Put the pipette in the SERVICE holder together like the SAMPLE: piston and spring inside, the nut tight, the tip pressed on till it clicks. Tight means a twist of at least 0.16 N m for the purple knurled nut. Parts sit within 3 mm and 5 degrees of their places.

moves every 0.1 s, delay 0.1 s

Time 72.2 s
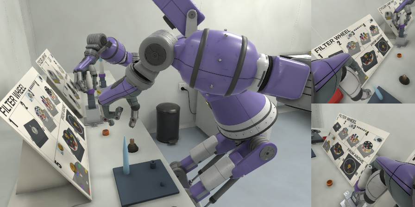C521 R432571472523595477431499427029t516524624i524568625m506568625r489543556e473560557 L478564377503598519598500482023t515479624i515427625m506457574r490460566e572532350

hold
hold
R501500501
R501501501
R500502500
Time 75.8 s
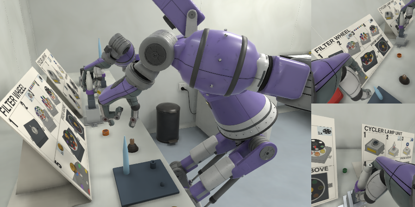C521 R432572473487595470408499538029t515524624i524567626m507568625r489543556e467558547 L478564377503598519598500482023t515479624i515427625m506457574r490460566e572532350

R501501499500520500500
R501502499501519500500
R501501499501520499500t503513497i499493498m499494498
R501501499500520499500t502511498i499494499m499496499
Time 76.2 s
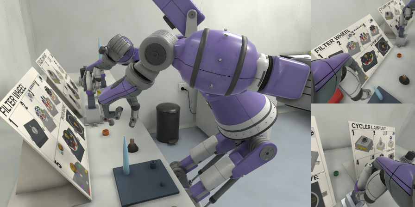C521 R432572473478595476422498563029t515524624i524568626m507567625r489543556e464548542 L478564377503598519598500482023t515479624i515427625m506457574r490460566e572532350

R500501499500520500500
R500501499500520500500t502512497i499494498
R501501499500519499500t502513497i499493498m500495498
R501501499500520499500t502515496i499492498m500494498
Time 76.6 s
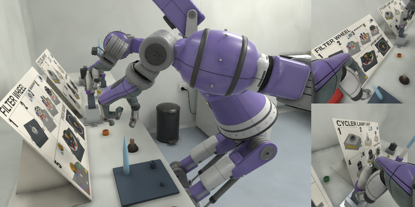C521 R432572473472595483444498583029t516523624i524568625m506567625r489543556e462532535 L478564377503598519598500482023t515479624i515427625m506457574r490460566e572532350

R500501499500520500500t502516496
R500501499500519500500
R500501499500519500500
R500501499500520500500
